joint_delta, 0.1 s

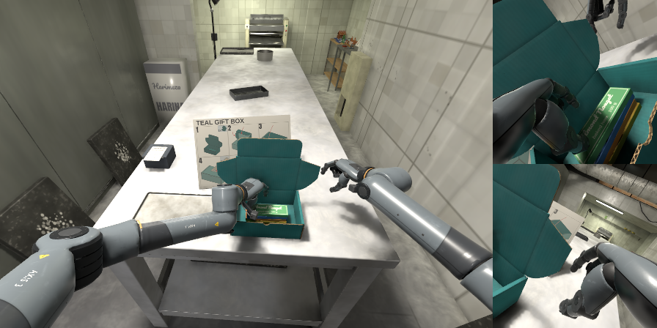R joints 33 51 -35 82 60 -27 12, 731 -267 156, 32 29 -90, 90 21 38, 34, tips 17 12 124, 27 81 125, 6 44 75, -13 40 67. L joints 54 33 -78 74 11 -23 67, 690 -15 82, 28 -18 -94, -81 49 -33, 33, tips 17 -13 123, 27 -81 125, 6 -44 75, -13 -40 67. Torso joints 856. Base. Head 3 38. Camera 132 4 684, 79 4 -61, 5 -100 0

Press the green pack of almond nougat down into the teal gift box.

R507497496489511501490501t500500500i500500500m500500500r500500499 L491484504474489512501502t500502500i500499500m500500500r500500499 B500500500
